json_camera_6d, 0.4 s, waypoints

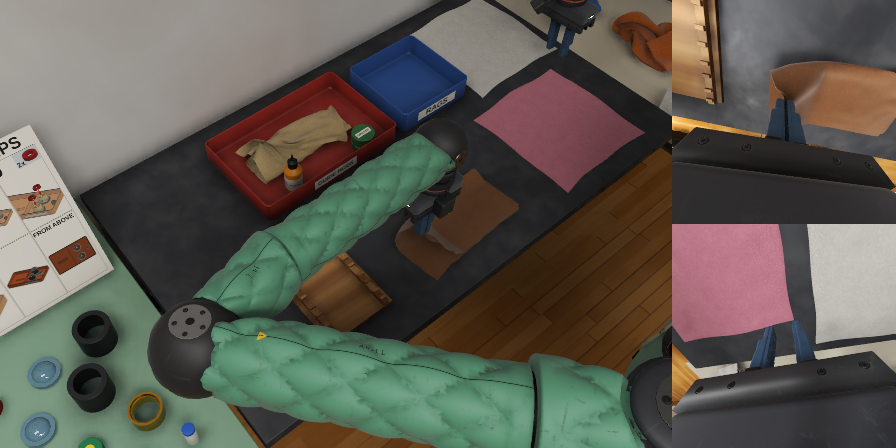R 491 -393 1531, 3 62 79, -63 -60 50, 24. L 156 5 1255, -4 61 79, 78 -47 41, 2. Base. Camera 1091, 0 -59 -81
{"right": {"position": [0.491, -0.393, 1.531], "rotation": [-0.780, 0.505, -0.370, -0.625, -0.604, 0.495], "gripper": 0.024}, "left": {"position": [0.156, 0.005, 1.255], "rotation": [-0.625, -0.631, 0.460, 0.780, -0.474, 0.409], "gripper": 0.002}, "base": [0.000, 0.000, 0.000]}

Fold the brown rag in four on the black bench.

{"right": {"position": [0.491, -0.393, 1.531], "rotation": [-0.780, 0.504, -0.370, -0.625, -0.603, 0.495], "gripper": 0.024}, "left": {"position": [0.155, 0.009, 1.259], "rotation": [-0.624, -0.633, 0.458, 0.780, -0.479, 0.403], "gripper": 0.000}, "base": [0.000, 0.000, 0.000]}
